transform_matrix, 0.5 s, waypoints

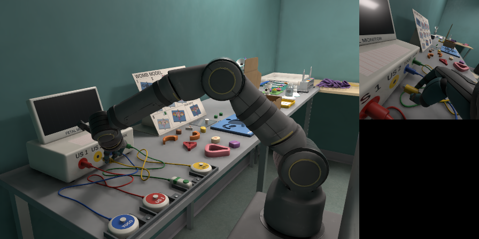R 594 69 57, 50 -2 -87, -4 -100 0, 5, tips 12 27 104, 13 51 106, 5 38 53. Base. Camera -9 642 431, 50 -82 -29, -85 -52 0
matrix: 0.867 -0.042 0.496 0.594 -0.035 -0.999 -0.022 0.069 0.497 0.002 -0.868 0.057; gripper: 0.005; thumb: 0.012 0.027 0.104; index: 0.013 0.051 0.106; middle: 0.005 0.038 0.053
base: 0.000 0.000 0.000

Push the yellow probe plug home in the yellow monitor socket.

matrix: 0.866 -0.040 0.499 0.608 -0.035 -0.999 -0.020 0.067 0.499 0.000 -0.867 0.053; gripper: 0.000; thumb: 0.015 0.040 0.100; index: 0.015 0.038 0.102
